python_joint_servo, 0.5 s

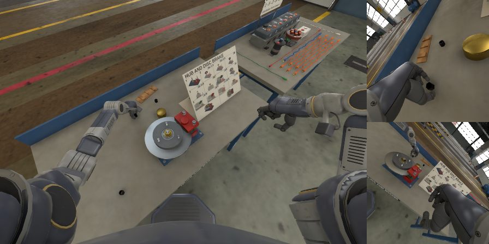R joints 83 47 -55 113 77 -101 -33, 382 -309 313, 0 0 -100, 70 71 0, 16, tips 17 25 107, 17 69 108, 6 43 74, -10 40 66, -21 39 60. L joints 36 41 -56 44 37 -36 -3, 631 301 19, 0 0 -100, -100 4 0, 18, tips 15 -24 124, 15 -70 125, 6 -44 74, -10 -40 66, -21 -39 60. Torso joints 729. Base. Head 0 57. Camera 103 0 756, 54 0 -84, 0 -100 0
right.servo_j([1.441, 0.816, -0.958, 1.974, 1.343, -1.763, -0.570])
right.gripper.move(0.016)
right.move_thumb(0.017, 0.025, 0.107)
right.move_index(0.017, 0.069, 0.108)
right.move_middle(0.006, 0.043, 0.074)
right.move_ring(-0.010, 0.040, 0.066)
right.move_little(-0.021, 0.039, 0.060)
left.servo_j([0.628, 0.722, -0.969, 0.762, 0.639, -0.636, -0.054])
left.gripper.move(0.018)
left.move_thumb(0.015, -0.024, 0.124)
left.move_index(0.015, -0.070, 0.125)
left.move_middle(0.006, -0.044, 0.074)
left.move_ring(-0.010, -0.040, 0.066)
left.move_little(-0.021, -0.039, 0.060)
torso.move(0.729)
base.move(0.000, 0.000, 0.000)
head.move(0.002, 0.999)

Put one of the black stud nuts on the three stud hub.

right.move_thumb(0.017, 0.024, 0.107)
right.move_middle(0.006, 0.044, 0.073)
right.move_little(-0.022, 0.039, 0.059)
left.gripper.move(0.005)
left.move_thumb(0.015, -0.034, 0.124)
left.move_index(0.016, -0.064, 0.125)
left.move_middle(0.006, -0.043, 0.073)
left.move_little(-0.022, -0.039, 0.059)
